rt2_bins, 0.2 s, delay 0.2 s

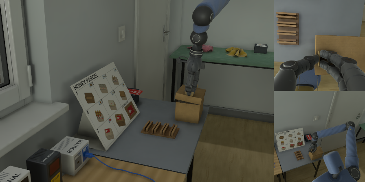R 690 -111 164, 10 -4 -99, 7 -100 5, 0, tips 0 -11 176, 15 9 178, -15 10 177. Base. Camera 349 1289 661, 38 -86 -33, -91 -41 2

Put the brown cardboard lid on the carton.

0 130 129 124 127 137 128 255 128 128 128 128 128 128 128 128 128 128 128 128
